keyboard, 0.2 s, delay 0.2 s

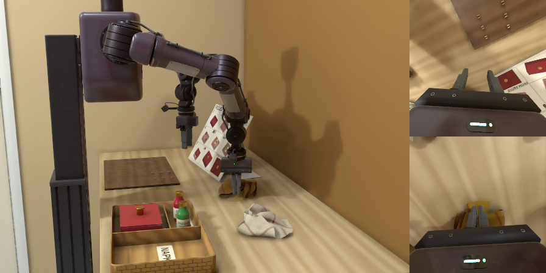R 109 537 1643, 0 100 0, -99 0 11, 4. L -76 407 1840, 0 100 0, 31 0 95, 45. Base. Camera 573, 0 20 98, 100 1 0

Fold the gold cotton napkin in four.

R> a2 f1 s1 e1 z40
